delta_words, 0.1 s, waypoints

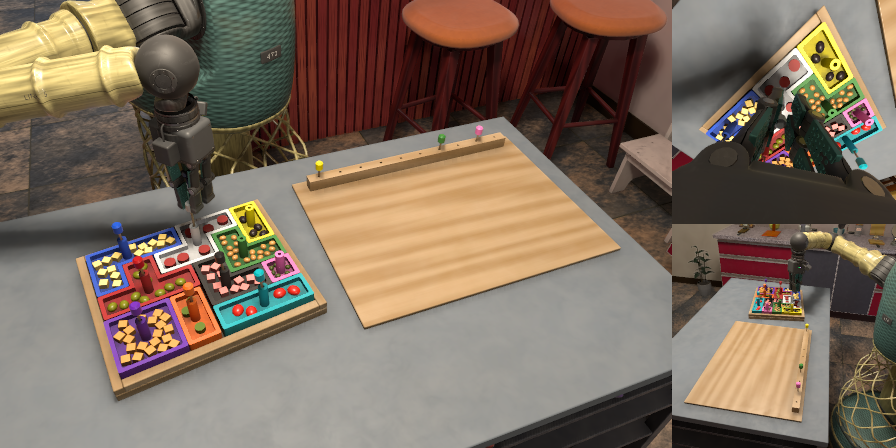R -227 616 716, 1 100 -2, 88 -2 -48, 14. Base. Camera 748, 1 69 73, 100 -2 0

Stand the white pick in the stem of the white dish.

R down 8 close 8 B500500500
